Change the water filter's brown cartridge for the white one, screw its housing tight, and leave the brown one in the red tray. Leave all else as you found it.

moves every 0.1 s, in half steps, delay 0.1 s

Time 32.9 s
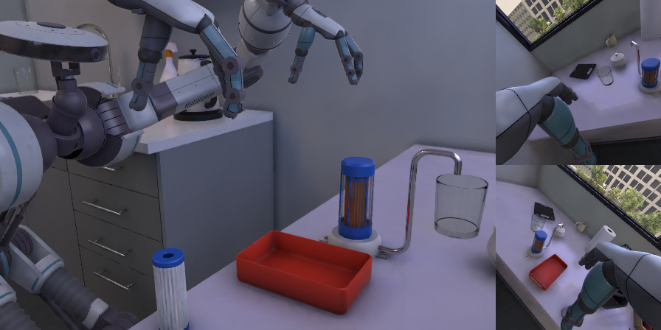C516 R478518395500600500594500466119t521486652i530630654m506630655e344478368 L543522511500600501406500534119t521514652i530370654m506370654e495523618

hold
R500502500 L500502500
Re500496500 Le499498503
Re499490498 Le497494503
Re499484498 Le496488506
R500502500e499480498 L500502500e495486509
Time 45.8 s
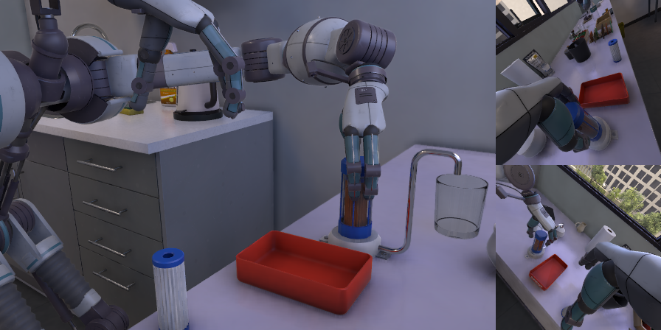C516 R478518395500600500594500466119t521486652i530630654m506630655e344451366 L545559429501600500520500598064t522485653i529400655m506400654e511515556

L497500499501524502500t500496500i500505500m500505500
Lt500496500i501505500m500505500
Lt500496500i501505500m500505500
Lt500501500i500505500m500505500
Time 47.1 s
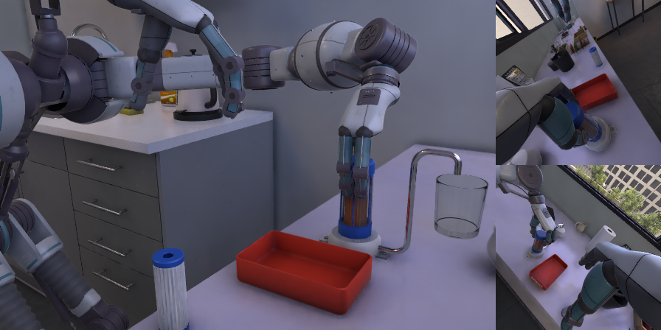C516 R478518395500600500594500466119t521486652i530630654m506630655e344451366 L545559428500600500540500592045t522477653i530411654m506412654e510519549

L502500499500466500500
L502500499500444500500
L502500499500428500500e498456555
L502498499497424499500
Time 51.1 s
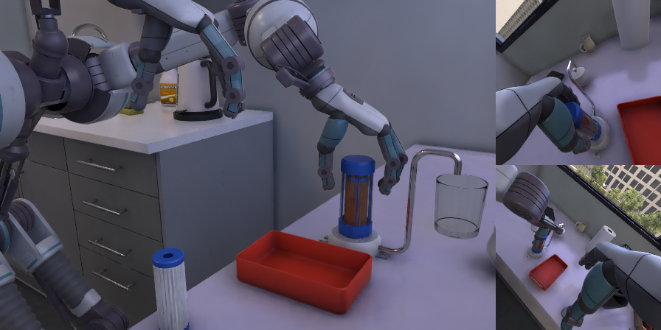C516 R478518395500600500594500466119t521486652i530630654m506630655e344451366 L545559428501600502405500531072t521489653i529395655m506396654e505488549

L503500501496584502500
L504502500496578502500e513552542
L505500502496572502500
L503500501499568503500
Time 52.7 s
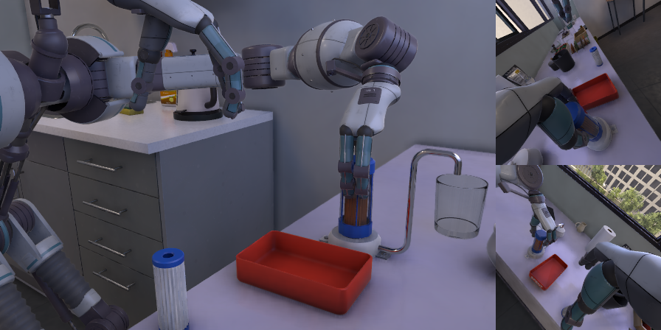C516 R478518395500600500594500466119t521486652i530630654m506630655e344451366 L545559428500600500540500592051t521480653i529408655m506408654e510519549

Lm500504500
L501500502500490500500m500504500
L501500502501472502500t500493499i500505499m500501499e500484532
L501498502500450500500t501478496i499514497m500505498
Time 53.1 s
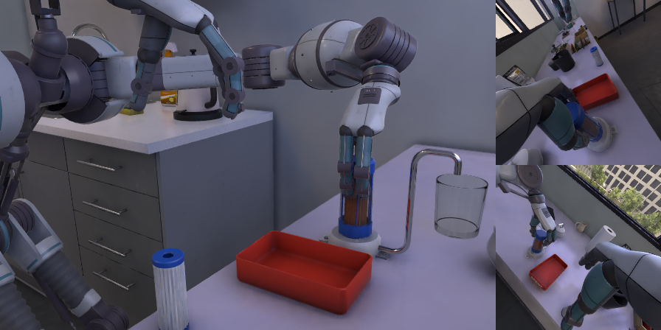C516 R478518395500600500594500466119t521486652i530630654m506630655e344451366 L545559428500600500538500593051t521481653i530408655m506412654e510518550

L501498502500432500500t503466492i499522495m500510497
L498496501500424500500t503463491i499524494m500512497
L498498501498424501500t503463490i499526493m500513496e492436540
L497498499498428501500m501514496
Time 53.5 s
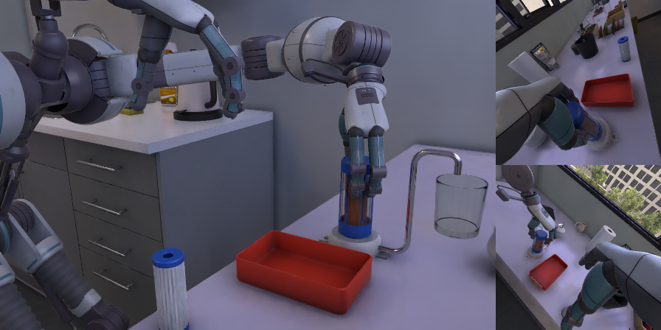C516 R478518395500600500594500466119t521486652i530630654m506630655e344452366 L545559428500600501495499600045t521476653i530410654m506413654e510511560

L498498501500430500500
L497498499500430500500e485430495
L496498500499428498500
L496498500500422500500e491462467
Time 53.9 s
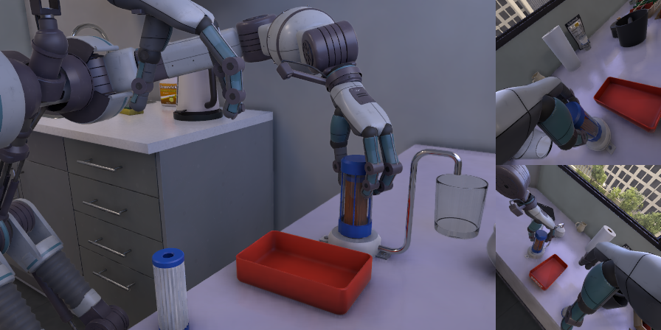C516 R478518395500600500594500466119t521486652i530630654m506630655e344451366 L546559428499600500447499585044t520477653i530411654m506413654e508498562

L496500500502414499500e496486452
L495500498502404499500
L495500498502396499500e485470409
L497500497503392501500
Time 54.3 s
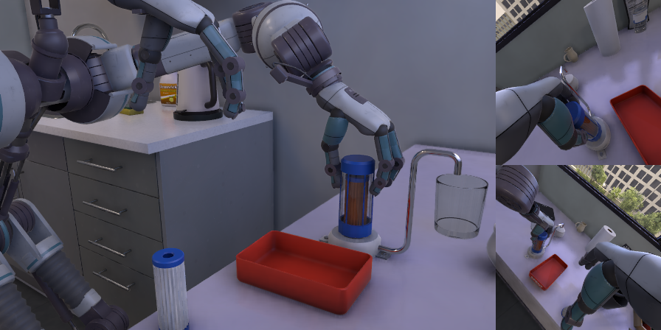C516 R478518395500600500594500466119t521486652i530630654m506630655e344451366 L546559429499600500408500539044t520476653i530410654m506413654e506492554

L497500497503390501500e475482381
L497500497503390501500
L497502497504388500500e464500370
L497502497503388501500
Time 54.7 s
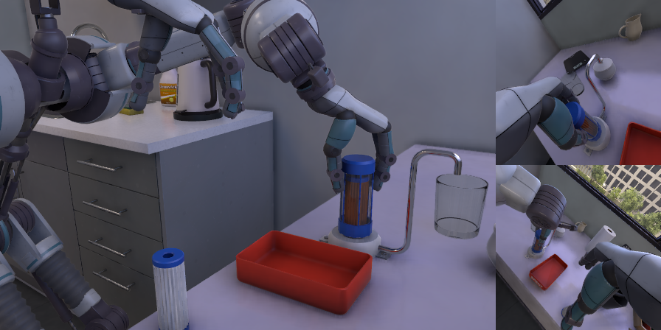C516 R478518395500600499594500466119t521486652i530630654m506630655e344451366 L546559429500600499407499463044t520477653i530411654m506413654e502489532

L496500495503388501500
L498502494503400501500t502481496i500513497m500507498
L498502496503420501500t500501500i500501500m500501500e465520413
L498502496501448502500i500499500m501500500e468496442
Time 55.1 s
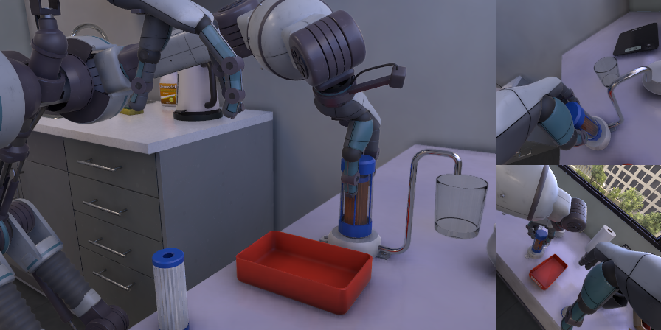C516 R478518395500600499594500466119t521486652i530630654m506630655e344451366 L546558429500600500459500409045t520477653i530410654m506413654e496495510

L498502496500476500500m501500500
Lt501500500m500500499
L498502496t501501500i499500500
Lt501505500i500496500m500496500
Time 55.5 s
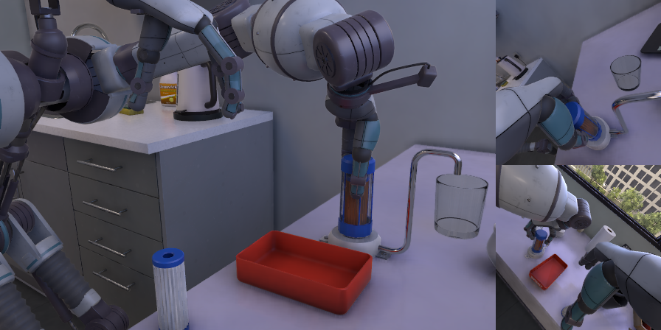C516 R478518395500600500594500466119t521486652i530630654m506630655e344451366 L546558429500600500482500402049t520479653i530408655m506410654e492495502

Lt501506500i500492500m500490500
L497502499500512500500t501507500i500488499m500486500
L498502501500534500500t500506500i500490500m500489500e521502535
L501500502500562500500t500504500i500496500m500495500e535506564
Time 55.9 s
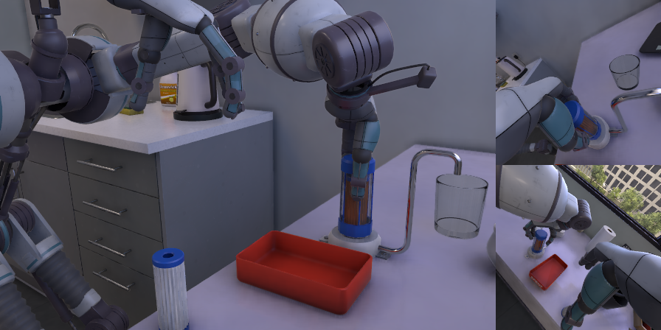C516 R478518395500600500594500466119t521486652i530630654m506630655e344451366 L545559428500600500478500402064t521485653i530399655m506400654e492494503

L503500501500590500500
L501498502498606501500
L498496501497610499500e532466610
L498498501497610499500
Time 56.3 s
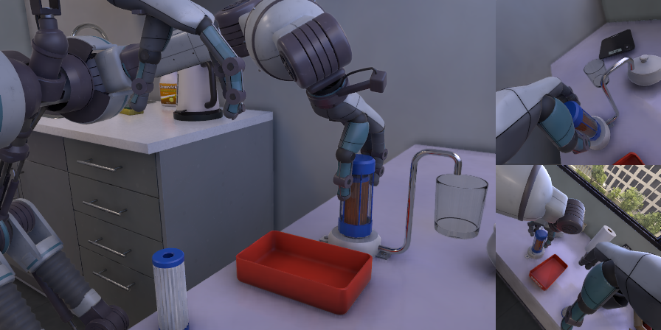C516 R478518395500600500594500466119t521486652i530630654m506630655e344451366 L546559428500600501428500430072t521488653i530395655m506395654e499493519

L498496501497612499500e526484621
L499500503498610501500
L501498502498610501500e522520618
L501500502496604502500e519530605
